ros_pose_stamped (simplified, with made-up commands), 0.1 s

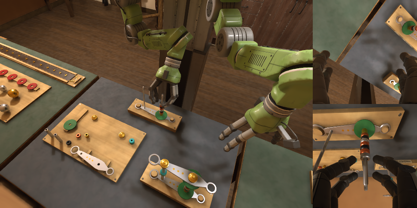R 347 72 996, 57 0 -82, 1 100 0, 30, tips 18 -23 147, 18 23 146, -18 23 146, -18 -22 146. L 422 395 1081, 0 0 -100, 59 -81 0, 126, tips 18 74 147, 18 -74 147, -18 -74 147, -18 74 147. Base. Camera 768 258 1540, -57 -28 -77, -45 89 1
right_pose: {position: {x: 0.3475, y: 0.0721, z: 0.9962}, orientation: {x: 0.003, y: 0.954, z: -0.002, w: 0.300}}
right_gripper: {position: 0.0302}
right_thumb: {thumb_x: 0.0181, thumb_y: -0.0232, thumb_z: 0.1466}
right_index: {index_x: 0.0184, index_y: 0.0230, index_z: 0.1463}
right_middle: {middle_x: -0.0184, middle_y: 0.0225, middle_z: 0.1464}
right_ring: {ring_x: -0.0184, ring_y: -0.0225, ring_z: 0.1462}
left_pose: {position: {x: 0.4216, y: 0.3949, z: 1.0808}, orientation: {x: 0.951, y: 0.310, z: -0.001, w: 0.001}}
left_gripper: {position: 0.1261}
left_thumb: {thumb_x: 0.0184, thumb_y: 0.0740, thumb_z: 0.1466}
left_index: {index_x: 0.0184, index_y: -0.0741, index_z: 0.1465}
left_middle: {middle_x: -0.0184, middle_y: -0.0741, middle_z: 0.1465}
left_ring: {ring_x: -0.0184, ring_y: 0.0741, ring_z: 0.1465}
base: {forward: 0.0000, left: 0.0000, turn_left: 0.000}

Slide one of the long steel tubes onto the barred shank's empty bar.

right_pose: {position: {x: 0.3474, y: 0.0710, z: 1.0156}, orientation: {x: 0.019, y: 0.954, z: -0.007, w: 0.300}}
right_gripper: {position: 0.0233}
right_thumb: {thumb_x: 0.0181, thumb_y: -0.0192, thumb_z: 0.1456}
right_index: {index_x: 0.0184, index_y: 0.0190, index_z: 0.1453}
right_middle: {middle_x: -0.0184, middle_y: 0.0176, middle_z: 0.1453}
right_ring: {ring_x: -0.0184, ring_y: -0.0184, ring_z: 0.1452}
left_pose: {position: {x: 0.4215, y: 0.3949, z: 1.0809}, orientation: {x: 0.951, y: 0.310, z: -0.001, w: 0.000}}
